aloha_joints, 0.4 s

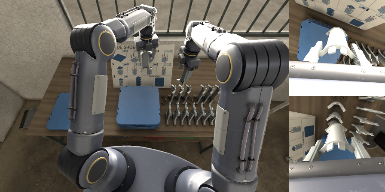R joints -36 50 -31 70 4 70 75, 557 -73 308, 0 0 -100, -88 -47 0, 67. L joints -13 52 -3 54 -17 78 43, 619 134 310, 0 0 -100, 47 -88 0, 67. Torso joints 574. Base. Camera 44 13 834, 53 12 -84, 22 -98 0
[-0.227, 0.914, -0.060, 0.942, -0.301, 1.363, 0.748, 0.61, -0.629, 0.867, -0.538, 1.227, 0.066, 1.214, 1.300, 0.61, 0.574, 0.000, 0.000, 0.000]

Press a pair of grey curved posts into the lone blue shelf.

[-0.230, 0.910, -0.059, 0.947, -0.301, 1.360, 0.751, 0.52, -0.631, 0.862, -0.540, 1.234, 0.065, 1.211, 1.300, 0.52, 0.574, 0.005, 0.105, 0.187]
